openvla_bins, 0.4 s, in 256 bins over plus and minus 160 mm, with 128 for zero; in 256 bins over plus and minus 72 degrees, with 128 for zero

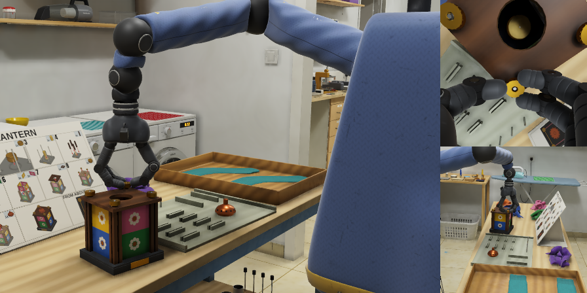R -225 97 1321, -2 98 19, -100 -1 -5, 10, tips 0 -19 158, 15 14 160, -15 14 160. Camera 506, 2 -98 -19

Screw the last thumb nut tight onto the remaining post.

128 128 128 127 154 133 0 128 128 128 128 128 128 128 128 128
